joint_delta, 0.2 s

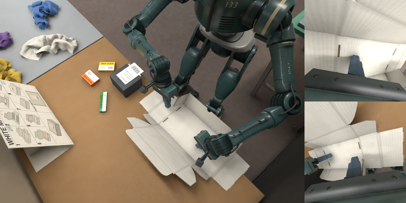R joints 68 11 -66 87 65 -88 78, 494 48 111, 14 28 -95, -16 -94 -31, 0. L joints 54 41 -53 72 84 -87 11, 526 246 16, -6 -38 -92, -18 -91 38, 0. Torso joints 361. Base. Camera 856 346 1001, -33 -35 -88, -65 76 -7

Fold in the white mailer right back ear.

R493559491510445557486500 L494497494492496502494500 T501 B500500500
